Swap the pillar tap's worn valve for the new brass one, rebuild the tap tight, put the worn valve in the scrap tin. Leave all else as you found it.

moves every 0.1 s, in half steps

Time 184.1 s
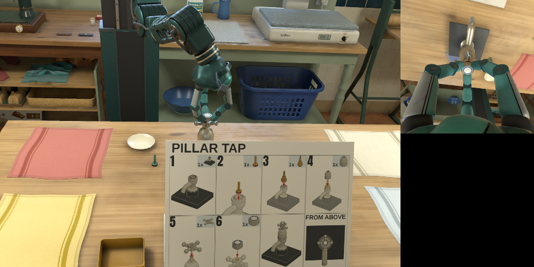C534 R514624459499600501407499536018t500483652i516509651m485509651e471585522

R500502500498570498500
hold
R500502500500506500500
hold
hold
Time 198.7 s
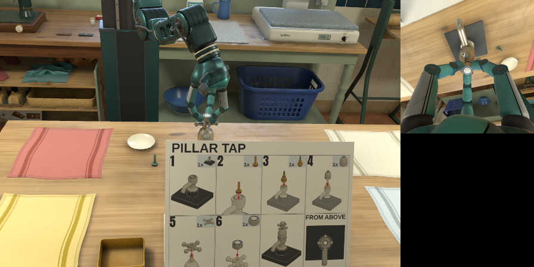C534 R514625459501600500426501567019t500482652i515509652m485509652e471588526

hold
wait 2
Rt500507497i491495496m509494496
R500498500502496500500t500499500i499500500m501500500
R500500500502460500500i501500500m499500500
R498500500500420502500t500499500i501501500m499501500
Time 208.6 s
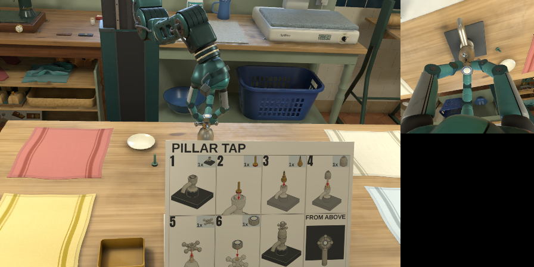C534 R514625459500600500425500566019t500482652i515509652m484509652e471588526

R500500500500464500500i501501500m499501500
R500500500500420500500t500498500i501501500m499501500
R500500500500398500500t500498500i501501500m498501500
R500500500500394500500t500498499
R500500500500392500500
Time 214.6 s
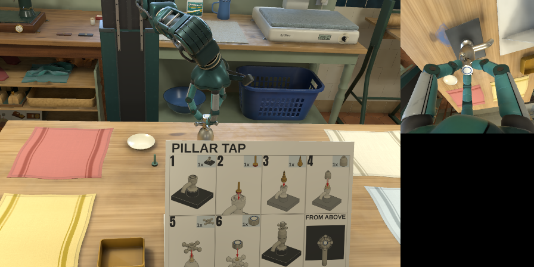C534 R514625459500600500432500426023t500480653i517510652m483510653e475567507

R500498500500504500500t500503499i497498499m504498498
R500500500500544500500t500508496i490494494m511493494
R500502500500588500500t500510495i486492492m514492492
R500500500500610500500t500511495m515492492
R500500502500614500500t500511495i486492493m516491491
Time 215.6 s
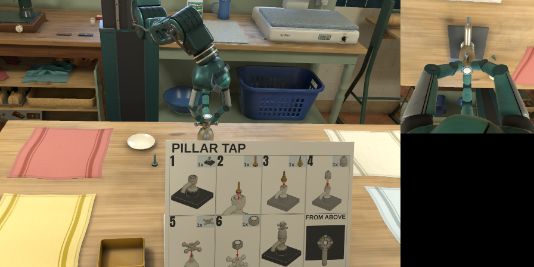C534 R514625459501600500408501539019t500482651i515509651m485509652e470586523

Rt500508496i489494494m513493493
hold
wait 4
R500498500500504500500t500515493i481490489m521488487
R500498502500510500500t500523487i472484480m530483478
R500498502500526500500
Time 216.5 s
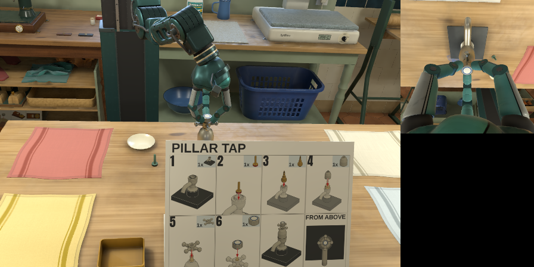C534 R514625459500600500409500541018t500482651i515509651m485509652e470587524

R500498502500540500500t500523487i472484479m530483477
R500496502500548500500
R500498502500546500500t500526484i468483475m533481473
R500498500500530500500t500529481i465481471m536479469
R500498500t500532478i462479466m539478464
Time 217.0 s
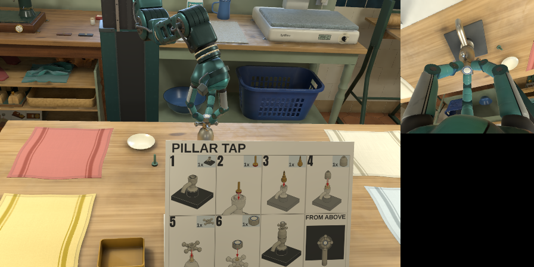C534 R514625459500600500427500568018t500483651i515508651m485509651e471588527

Ri462479466
Rt500531479i462479466
Rt500524486i469483477m531482476
Rt500509496i488494494m512493494
R500498500500502500500t500499500i500500501m500500501
Rt500499500i501500500m499500500
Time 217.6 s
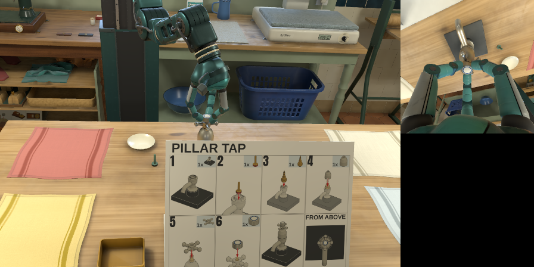C534 R514625459500600500428500569021t500481652i516509652m484509653e471588526

R500500500500504500500t500499499i501501499m499501499
R500500502500502500500t500498500i501501499m499501499
Rt500496499i503502499m497501499
R500500500
R500498500500502500500t500499500i502501500
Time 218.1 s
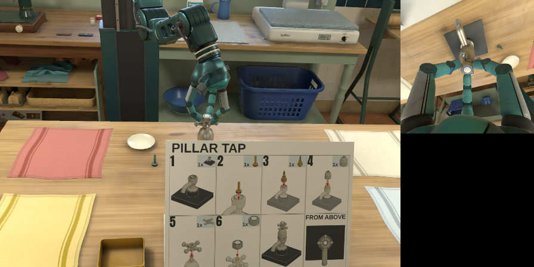C534 R514625459500600500428500570028t500477651i519511651m481511651e471588527

R500482500t500499501i502501501m498501501
R500466502t500499501i502501501m498501501
R497452506496494504500t500498501i502501501m498501501
R493450513493488509500t500498501
R490456519489482511500m499501500
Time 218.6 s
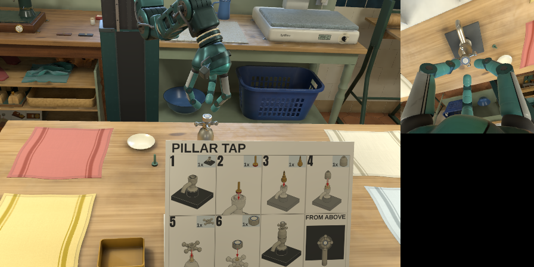C534 R513615461497600496425500566033t500475652i521512652m479512652e473587526

R484466525487478515500t500501500i499500500m501500500
R480476528485474517500t500505498i494496498m507496497
R481482530483472518500t500502500i499499500m501499500
R483484530483472518500t500506498i492496497m508495497
R483484530484472519500t500498501i502501501m497502501
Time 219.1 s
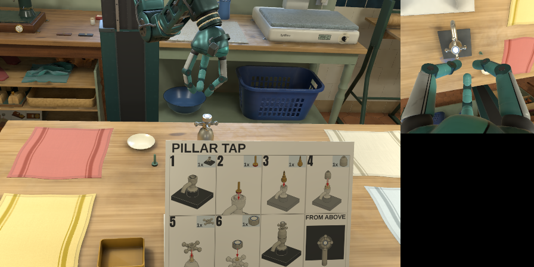C534 R508609468485597479412496547023t500479651i517510651m484510651e472591532

R481484530484472519500t500498501
R481484532483472518500
R481484532483472518500m498501501
R481484530483472518500
R481486530484472519500
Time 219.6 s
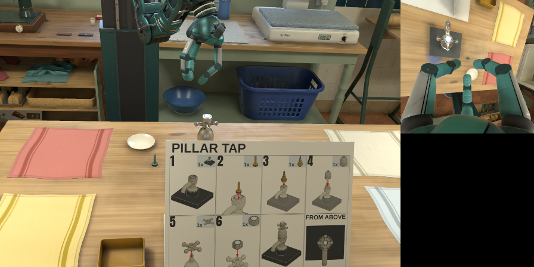C534 R503604475478589460404487524030t500477653i520511652m480512652e471596540

R481486530484474519500
R481484530483474518500
R481484530483472518500
R479486530483472518500
R481486530485474517500
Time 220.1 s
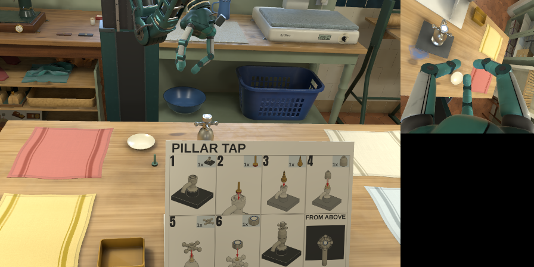C534 R498600483477577441404473503030t500477653i520511652m480512652e467601549

R482488526487478515500
R486490521489482513500
R491492513491486509500
R495496508495492506500
hold
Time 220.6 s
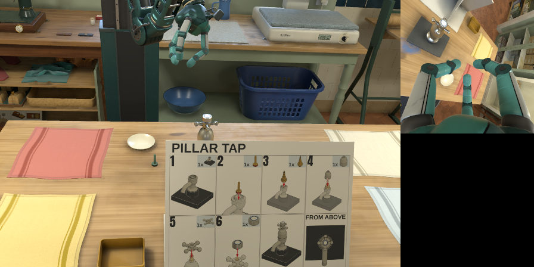C534 R495598487478570432407465493030t500477653i520511652m480512652e463603555

hold
R500500500
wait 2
R500504500
R500512500e500514500
R498524500e500526498
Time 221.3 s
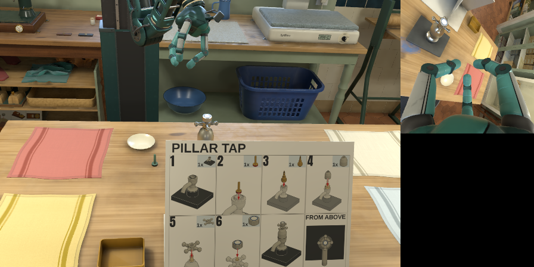C534 R495600487478570432407465493030t500477653i520511652m480512652e463604555

R500532500e502536498
R500540500e500540500
R500548500e496544504
R500554500e493546507
R500550500e495544506
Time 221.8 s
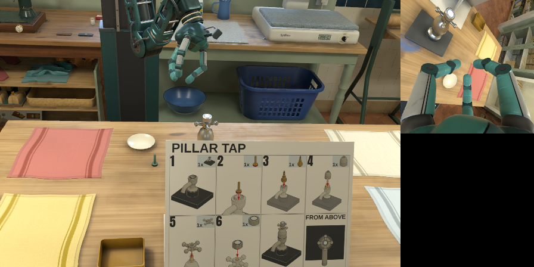C534 R495612487478570432407464493030t500477653i520511652m480512652e462614556

R500542500e498542500
R500540500e500542498
R500542500e500542498
R500544500e500544500
R500544500e500544500
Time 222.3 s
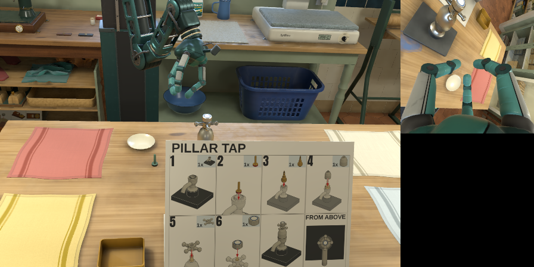C534 R495623487478570432407465493030t500477653i520511652m480512652e462625556

R500542500e500544500
R500540500e502542498
R500542500e500542500
R500542500e500542500
R500540500e500542498
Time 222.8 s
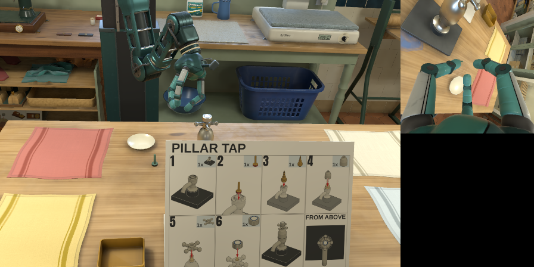C534 R495633487478570432407465493030t500477653i520511652m480512652e462637556

R500542500e500542500
R500540500e500542500
R500542500e500542500
R500542500e500542500
R500542500e500542500
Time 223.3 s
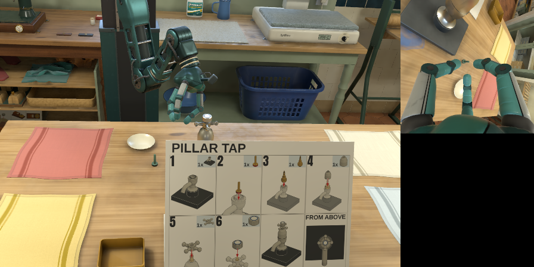C534 R495645487478570432407465493030t500477653i520511652m480512652e462648556

R500540500e500542500
R500542500e500542500
R500542500e500542500
R500540500e500542498
R500540500e500542500
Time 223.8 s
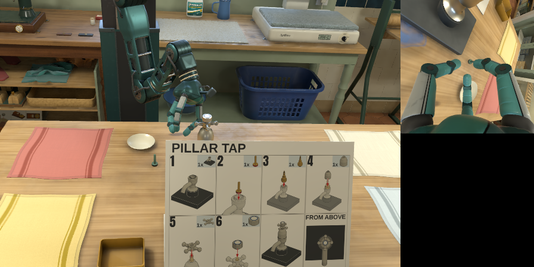C534 R495656487478570432407465493030t500477653i520511652m480512652e462658556

R500540500e502542498
R500534500e505542494
R500522500e507532491
R500512500e504518496
hold
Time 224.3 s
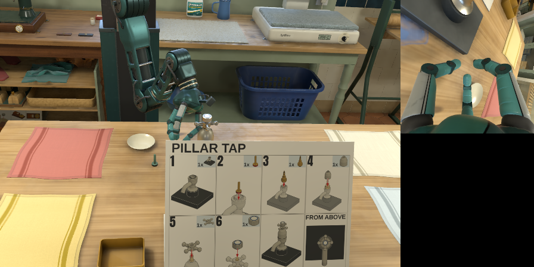C534 R495662487478570432407465493030t500477653i520511652m480512652e463667555

hold
hold
hold
R483502493
R467502485500498500500
R450502478
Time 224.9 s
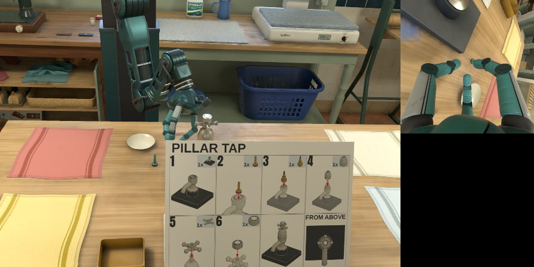C534 R491662485479570432407465492030t500477653i520511652m480512652e462667555

R444500477
R452500482
R467500487500500502500
R481502492
R492502495
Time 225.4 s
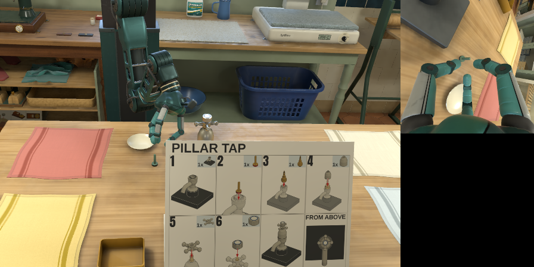C534 R481662481479570432407464492030t500477653i520511652m480512652e457668554

R496502498
R498500500
hold
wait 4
R500502500
hold
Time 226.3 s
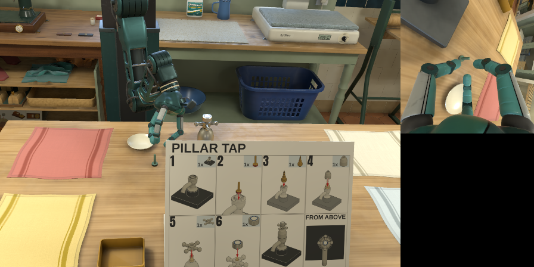C534 R481662481478570432407464492030t500477653i520511652m480512652e457668554

hold
hold
R499510488
R496520478500500498500
R493528470
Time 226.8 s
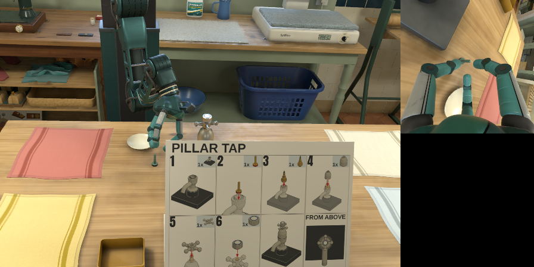C534 R480665478479570432407465492030t500477653i520511652m480512652e456668554

R491530469
R492526473
R494520480
R497510490
R500504496500502500500t500503500i499499500m502499500
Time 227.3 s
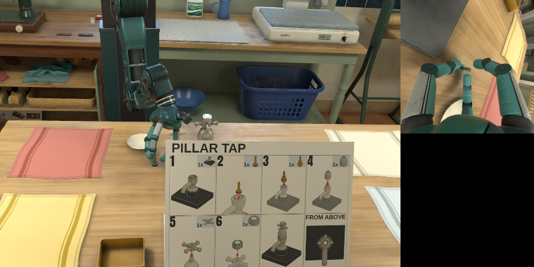C534 R479670473479570432407465492030t500477653i520511652m480512652e455668555

R500500500500500500500t500505500i497498500m504498500
R500500500500498500500t500505500
Rt500505500i497498500m504498500
Rt500505500i497498500m504498500
Rt500505500i497498500m504498500
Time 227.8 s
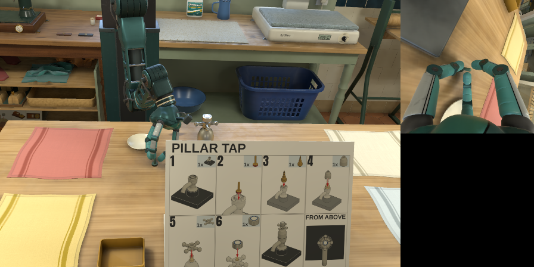C534 R479670473479570432407465492019t500483653i516509652m484509652e455668555

Rt500505500i496498500m504498500
Rt500505500i496498500m504498500
Rt500505500i496498500m504498500
Rt500505500i496498500m504498500
Rt500501500i496498500m501500500
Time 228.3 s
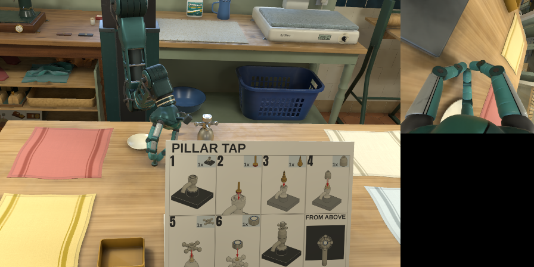C534 R479670473479570432407465492008t500490653i512507653m489507653e455668555

Rt500503498i496498498m504498498
Rt500506496i493496495m508495495
R500496500t500509495i490494493m512493493
R500480498500502500500i492496495
R499462492500504498500i495497497
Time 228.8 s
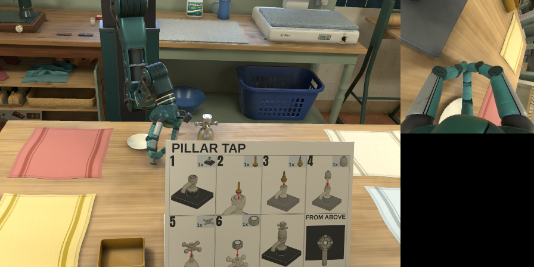C534 R479668473479570432407465493003t500492652i508505650m490506652e455668554

R496448472499510490500
R494444452500518482500m511493493
R490454435502524478500
R490470427502528474500
R489482423502530472500
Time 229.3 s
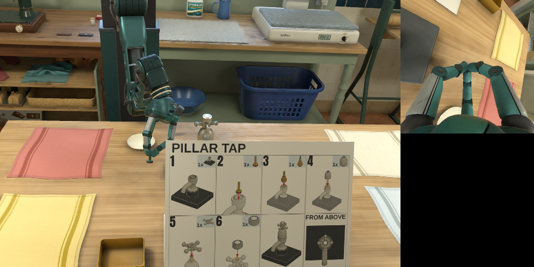C534 R477657458479575437402482511003t500492652i508505650m490506652e458662538

R489488425500530472500
R489494425500528474500i496498498m510492494
R489498425500528474500m510492493
R489498425500528472500m510492493
R489498425500528472500m510492493
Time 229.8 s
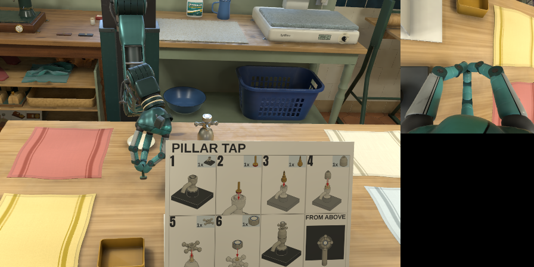C534 R474656439483580443407506536003t500492652i508505650m490506652e457656526

R489498425500528472500t499508496m510492494
R489500425500530472500t499508496m510492494
R489500423500530472500t499508496m510492493
R489500425500528474500t499508496m510491493
R489500425500528474500t499508496i496498498m511491493
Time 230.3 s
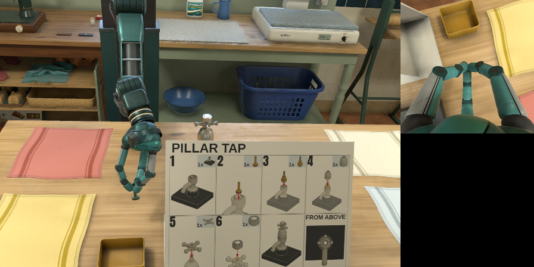C534 R471656419488584448423526559003t500492652i508505650m490506652e456648516

R489500425500528472500t499508496i496498498m510491493
R489498425498528472500t499508496m510491494
R489498425498530472500t499508496i496499499m510491494
R489500425500530474500t499508496m510491494
R490500427500528474500t499508496m511491493
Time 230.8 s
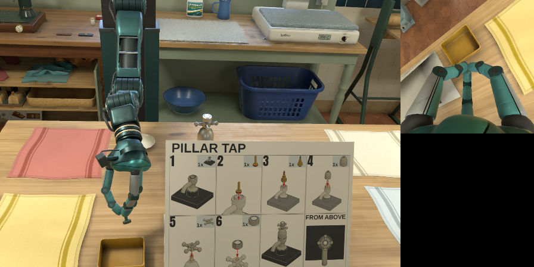C534 R468656399496587450450541576003t500492652i509505651m490506652e454636505

R490500431500526476500t499508496m511491492
R491500439498524478500t499508496i496499498m511491493
R494500452499518484500t499508496i496499498m510491493
R497500470499512488500t499508496i496499498m510491493
R499500484t499508496i496499498m510491493
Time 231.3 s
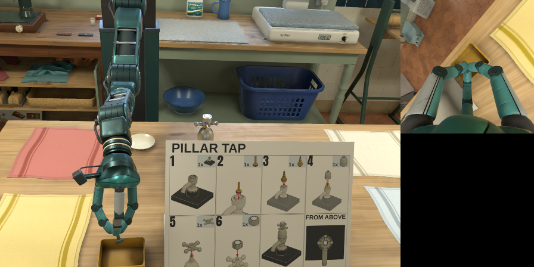C534 R466655387502587451470548583003t500492652i509505651m490506652e454621496

R499500492498504498500t499507496i498500499m508492494
Rt499505497i500501500m507493495
Rt499505497i500501500m507493495
Rt499505497i499501499m508492494
Rt499504498i496499498m506494495
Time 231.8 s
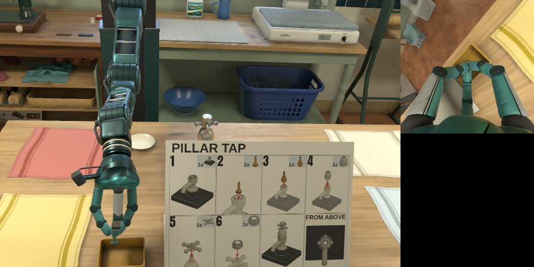C534 R466655386501586450471548583002t500494650i512507652m493504650e454620495

R500502500500500498500i494497497m505495497
R500508500499502492500i492496497m504496498
R498518498499504488500t500502499i492496496m503497498
R498526498499506484500i492496496m503497498
R498530498498506482500i491496496m504497498
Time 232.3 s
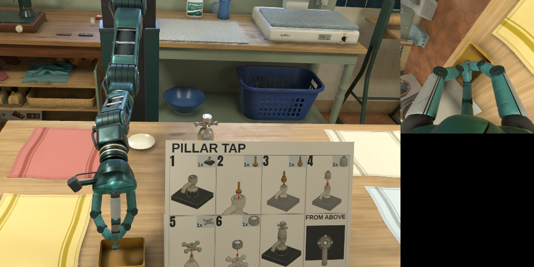C534 R466659386508586449479552583002t500495650i512507652m493504650e453621496

R498536498499504486500m504497498
R498540496i491495495m504497498
R500540496500502498500i490495495m504497498
R500534496i490495494m504497497
R500520498i489495494m504497497
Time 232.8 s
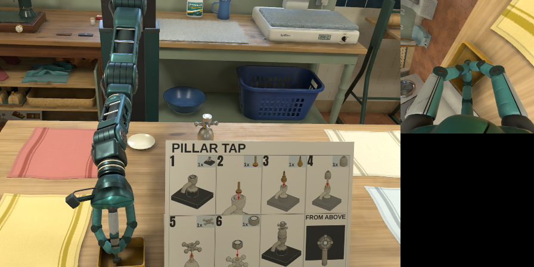C534 R466669385511585449483553583001t500495650i512507652m493504650e452620495

R500506500i490495494
Ri489494494
Ri489495494m505497498
Rt500501499i492496496m504498498
Rt500501500i497499499m501499500
Rt500499500i501500500m499500500
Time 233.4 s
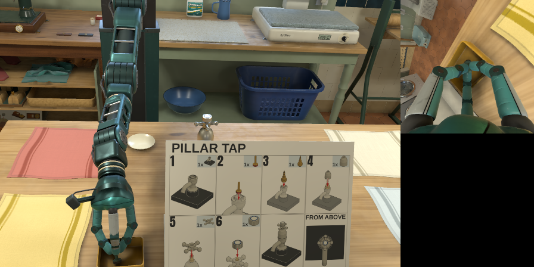C534 R466669385511585448483553583002t500494650i512507652m493504650e452619495

Rt500499500i501501500m499501500
R498500500500498500500t500498500i502501500m498501500
Rt500497500i502501500m498501500
R500498500i502501500m498501500
R502482502i502501500
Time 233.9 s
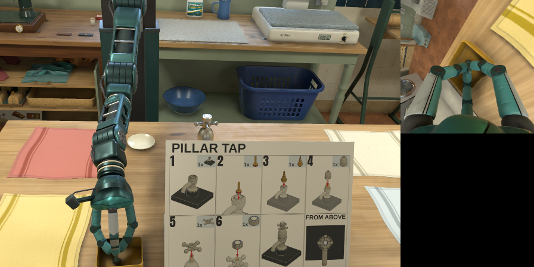C534 R466669385511585449482553583008t500491650i514508652m490506651e452620495

R502460502i502501500
R501442506t500496501i501500500
R499434510498500500500t500495501i499499500m498501501
R490430525494500503500t500495501
R484430542490498503500t500497501m497502502
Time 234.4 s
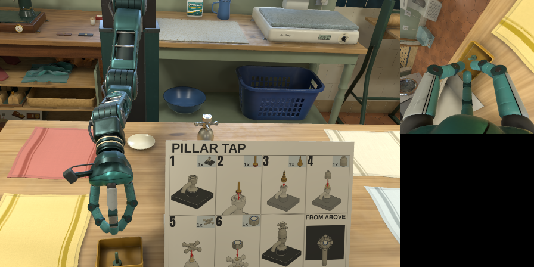C534 R465655388511584447481554582012t500486651i514508652m488507651e451626498

R475432558486494505500
R468430573481492508500t500498501i501500500m498501501
R461430584479492508500t500493500i506503500m494504500
R459432586479490508500t500487500i511506500m489506500
R463440580481490510500t500483500i515508500m485509500
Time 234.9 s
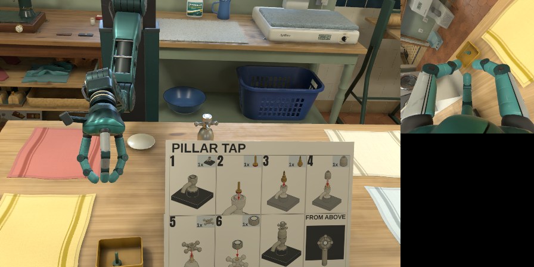C534 R456635409510573432472567569030t500476652i520512652m480511652e447644510

R468450569483492508500t500482500i516509500m484510500
R476462550486494505500t500485500i515508500m485509500
R483472534490496505500t500490500
R491484517
R497494506m498501500
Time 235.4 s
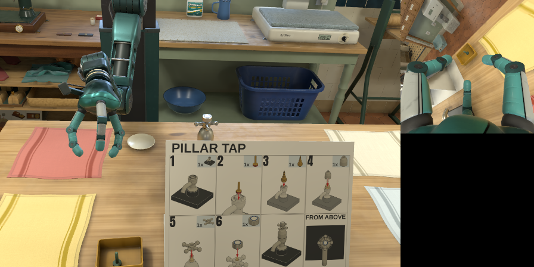C534 R452627419509567426467572561068t500458652i536521652m463521652e443649516

R500500500
hold
hold
hold
hold
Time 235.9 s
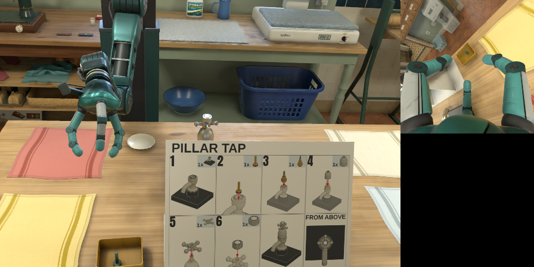C534 R452627419509567426467572561068t500457652i537521652m463521652e443649516

hold
hold
hold
hold
hold
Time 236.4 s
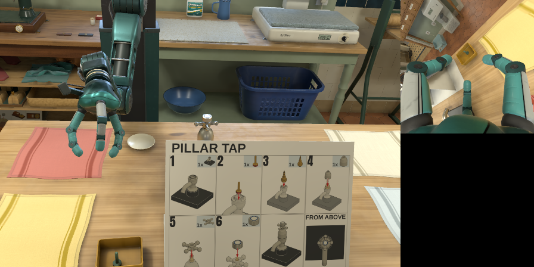C534 R452627419509567426467572561068t500457652i537521652m463521652e443649516

done
